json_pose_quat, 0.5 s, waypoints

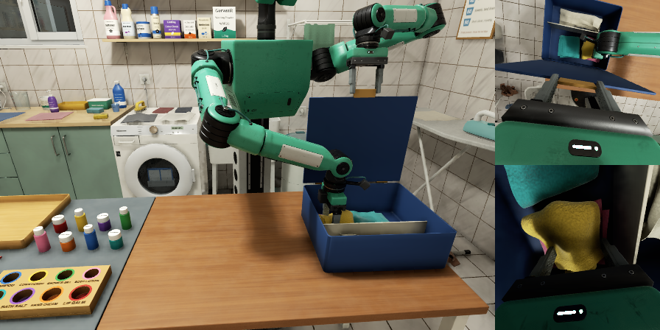R 532 56 844, -1 0 -100, 96 -26 -1, 84. L 450 186 1253, 23 -6 -97, -26 -97 0, 70. Base. Camera 1227 -449 1391, -88 28 -39, 30 95 0
{"right": {"position": [0.532, 0.056, 0.844], "rotation": [0.004, -0.795, -0.607, 0.002], "gripper": 0.084}, "left": {"position": [0.450, 0.186, 1.253], "rotation": [0.016, 0.984, -0.130, 0.117], "gripper": 0.070}, "base": [0.000, 0.000, 0.000]}

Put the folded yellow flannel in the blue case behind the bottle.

{"right": {"position": [0.528, 0.058, 0.841], "gripper": 0.105}, "left": {"rotation": [0.017, 0.985, -0.128, 0.117], "gripper": 0.065}}
